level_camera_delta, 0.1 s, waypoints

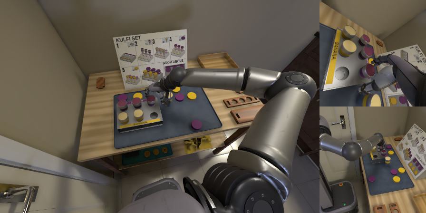R -24 494 387, -1 100 0, -86 0 51, 69, tips 12 -2 105, 20 80 105, 6 79 105, -8 34 55. Base. Head -19 55. Camera 1425, 0 82 57, 100 0 0

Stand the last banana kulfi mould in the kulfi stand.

R561504546500500499499t500501500i500500500m500500500r500500500 B500500500 E501500
